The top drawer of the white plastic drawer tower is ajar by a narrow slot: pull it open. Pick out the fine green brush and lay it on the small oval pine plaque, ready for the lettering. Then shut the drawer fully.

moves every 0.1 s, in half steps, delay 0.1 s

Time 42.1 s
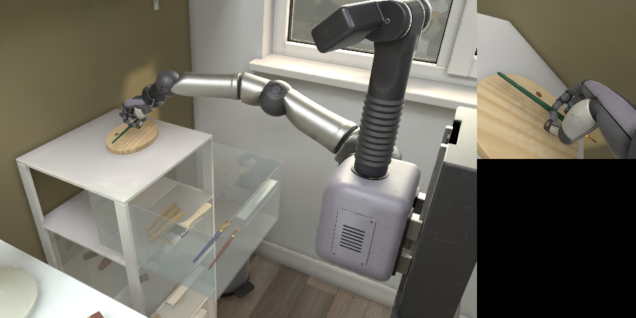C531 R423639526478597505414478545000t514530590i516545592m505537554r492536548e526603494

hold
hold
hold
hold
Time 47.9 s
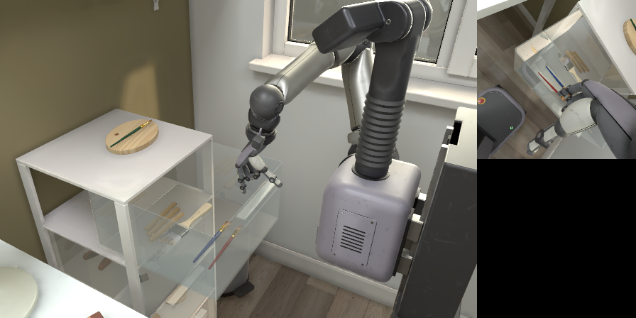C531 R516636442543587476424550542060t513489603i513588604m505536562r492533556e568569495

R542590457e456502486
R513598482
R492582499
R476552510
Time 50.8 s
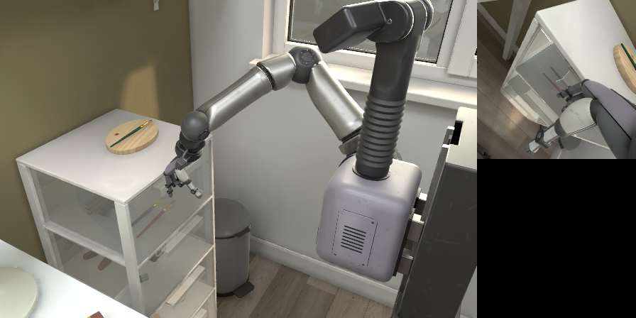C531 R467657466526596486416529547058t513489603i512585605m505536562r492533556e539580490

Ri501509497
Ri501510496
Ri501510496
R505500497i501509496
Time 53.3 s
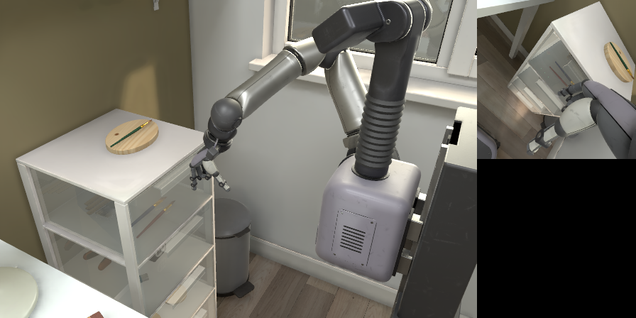C531 R485645456526596486416529547060t513489603i513589604m505536562r492533556e553570490

hold
hold
hold
hold
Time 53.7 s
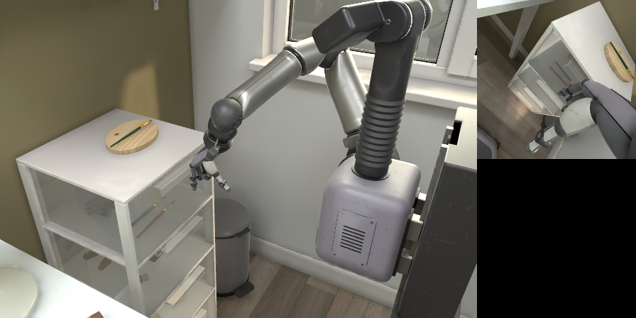C531 R485645456526596486416529547060t513489603i513589604m505536562r492533556e553570490

hold
hold
hold
hold
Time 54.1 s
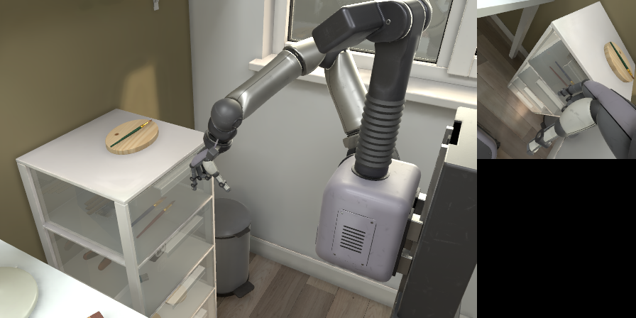C531 R485645456526596486416529547060t513489603i513589604m505536562r492533556e554570490

done
